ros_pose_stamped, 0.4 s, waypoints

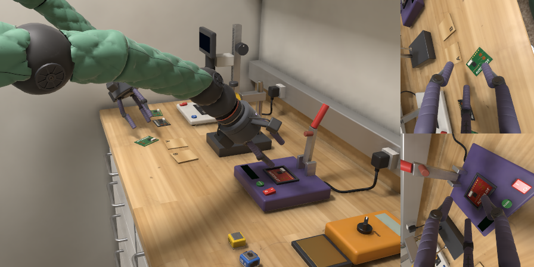R 793 35 97, 68 5 -73, -35 -86 -38, 58. L 573 411 61, 36 -56 -75, -93 -16 -33, 58. Camera 357 -754 539, 29 87 -41, 95 -32 0
right_pose: {position: {x: 0.7930, y: 0.0348, z: 0.0967}, orientation: {x: -0.900, y: 0.239, z: -0.345, w: 0.120}}
right_gripper: {position: 0.0578}
left_pose: {position: {x: 0.5729, y: 0.4109, z: 0.0608}, orientation: {x: 0.679, y: -0.642, z: 0.346, w: 0.084}}
left_gripper: {position: 0.0575}

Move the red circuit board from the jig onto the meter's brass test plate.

right_pose: {position: {x: 0.7949, y: 0.0349, z: 0.0979}, orientation: {x: -0.898, y: 0.241, z: -0.348, w: 0.122}}
left_pose: {position: {x: 0.5720, y: 0.4103, z: 0.0630}, orientation: {x: 0.679, y: -0.642, z: 0.347, w: 0.085}}
